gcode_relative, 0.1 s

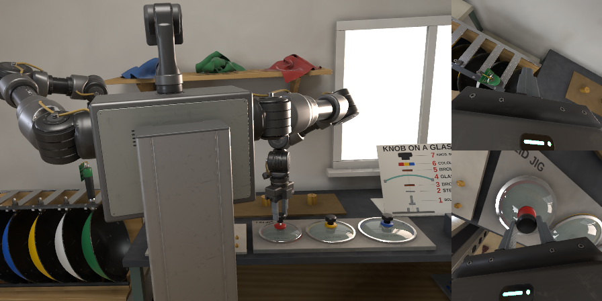R 354 -395 893, 0 -1 -100, 47 -88 0, 39. L 632 201 1168, 70 1 -71, 1 -100 0, 0. Base. Camera -861 87 1497, 94 -22 -26, -24 -97 -5

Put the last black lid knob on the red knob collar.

T1 G91 G1 X0.8 Y0.1 Z-2.8 A0.0 B0.0 C0.0 S0.4
T2 G91 G1 X0.0 Y0.0 Z0.0 A0.0 B0.0 C0.0 S0.4
